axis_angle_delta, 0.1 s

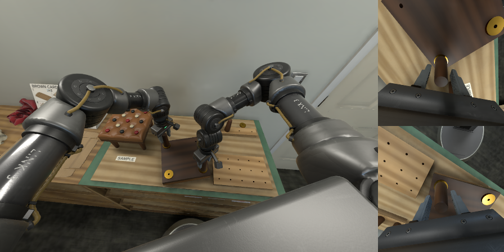R 382 -171 152, 0 0 -100, -39 92 0, 47. L 580 -12 152, 0 0 -100, -59 81 0, 47. Base. Head -16 49. Camera 125 -22 745, 63 -18 -75, -27 -96 0

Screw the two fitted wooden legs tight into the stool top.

right position: 0.0 0.0 -0.1; rotation: 0.00 0.00 1.00 12.5
left position: 0.0 0.1 -0.1; rotation: 0.00 0.00 1.00 12.0
base: 0.0 0.0 0.0
